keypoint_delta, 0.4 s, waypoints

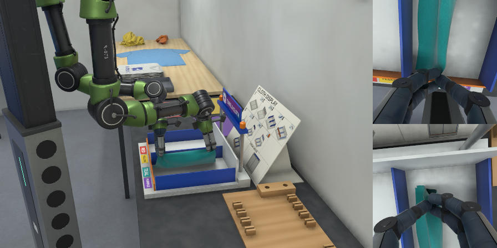R 83 682 1290, 22 97 2, 17 -1 -99, 0, tips 0 -13 143, 12 -1 142, -12 -2 145. L -114 682 1267, -1 100 2, 17 2 -99, 0, tips 0 11 145, 12 -1 147, -12 0 146. Base. Camera 795, -1 41 91, 100 2 0

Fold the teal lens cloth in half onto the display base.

R502504496500500500500500500t500516492i500495498m500485492 L502504496500500500500500500t500476486i500519489m500518489 B500500500
